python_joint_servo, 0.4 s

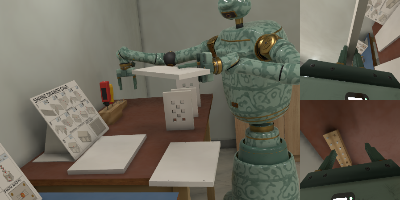R joints 78 54 -38 53 108 -135 167, 552 -563 928, -1 -1 -100, -78 62 0, 86. L joints 45 72 -31 132 17 -55 -4, 581 313 1112, 100 -9 1, 1 1 -100, 17. Torso joints 254. Base. Camera 1144 1548 1297, -32 -93 -21, -93 34 -11
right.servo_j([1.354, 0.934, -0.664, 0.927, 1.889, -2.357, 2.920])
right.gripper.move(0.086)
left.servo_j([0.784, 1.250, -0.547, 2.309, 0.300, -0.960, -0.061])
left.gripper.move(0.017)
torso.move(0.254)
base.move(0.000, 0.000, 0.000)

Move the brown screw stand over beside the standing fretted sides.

right.servo_j([1.352, 0.935, -0.664, 0.929, 1.889, -2.355, 2.919])
left.servo_j([0.777, 1.246, -0.542, 2.309, 0.283, -0.956, -0.052])
left.gripper.move(0.000)
base.move(0.029, -0.019, 0.058)
